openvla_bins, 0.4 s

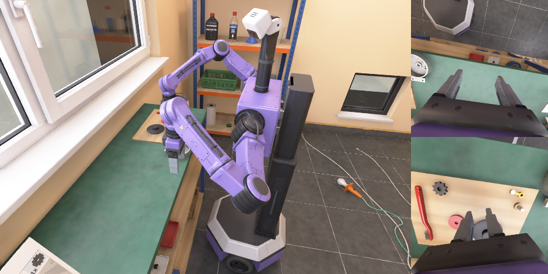R -187 -93 1271, -2 82 57, 15 56 -81, 30. L -100 92 847, -2 83 56, -17 55 -82, 74. Base. Camera 1528, 2 -82 -57

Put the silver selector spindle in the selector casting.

129 162 76 127 102 110 81 128 128 128 128 128 128 202 128 128 128
